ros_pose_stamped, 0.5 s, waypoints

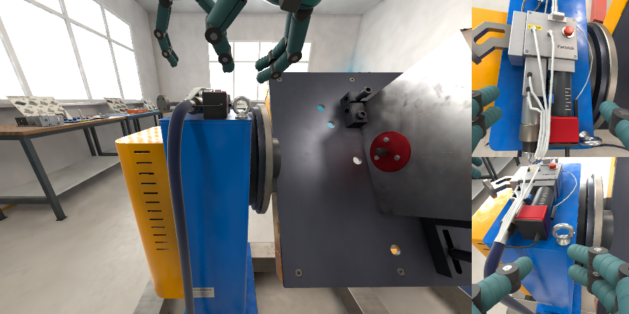R 464 -16 1113, 80 23 -55, 22 -97 -8, 34, tips 0 -26 145, 12 25 146, -12 25 146. L 610 84 1165, 53 -14 -84, -1 -99 16, 99, tips 0 58 145, 12 -58 147, -12 -57 147. Base. Head 0 20. Camera 201 0 1064, 94 0 -34, 0 -100 0
right_pose: {position: {x: 0.4643, y: -0.0159, z: 1.1126}, orientation: {x: -0.877, y: -0.079, z: -0.466, w: 0.088}}
right_gripper: {position: 0.0342}
right_thumb: {thumb_x: 0.0000, thumb_y: -0.0262, thumb_z: 0.1449}
right_index: {index_x: 0.0115, index_y: 0.0250, index_z: 0.1463}
right_middle: {middle_x: -0.0115, middle_y: 0.0252, middle_z: 0.1465}
left_pose: {position: {x: 0.6096, y: 0.0844, z: 1.1645}, orientation: {x: 0.958, y: 0.018, z: 0.276, w: 0.078}}
left_gripper: {position: 0.0989}
left_thumb: {thumb_x: 0.0000, thumb_y: 0.0585, thumb_z: 0.1453}
left_index: {index_x: 0.0115, index_y: -0.0579, index_z: 0.1465}
left_middle: {middle_x: -0.0115, middle_y: -0.0572, middle_z: 0.1466}
base: {forward: 0.0000, left: 0.0000, turn_left: 0.000}
head: {pan: -0.001, tilt: 0.348}

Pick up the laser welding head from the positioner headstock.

right_pose: {position: {x: 0.4424, y: 0.0740, z: 1.0796}, orientation: {x: -0.809, y: -0.039, z: -0.572, w: 0.133}}
right_gripper: {position: 0.0345}
right_thumb: {thumb_x: 0.0000, thumb_y: -0.0265, thumb_z: 0.1449}
right_index: {index_x: 0.0115, index_y: 0.0253, index_z: 0.1464}
right_middle: {middle_x: -0.0115, middle_y: 0.0251, middle_z: 0.1465}
left_pose: {position: {x: 0.6431, y: 0.0767, z: 1.1377}, orientation: {x: 0.965, y: 0.038, z: 0.234, w: 0.111}}
left_gripper: {position: 0.0988}
left_thumb: {thumb_x: 0.0000, thumb_y: 0.0587, thumb_z: 0.1453}
left_index: {index_x: 0.0115, index_y: -0.0576, index_z: 0.1461}
left_middle: {middle_x: -0.0115, middle_y: -0.0571, middle_z: 0.1465}
base: {forward: -0.0001, left: 0.0001, turn_left: 0.000}
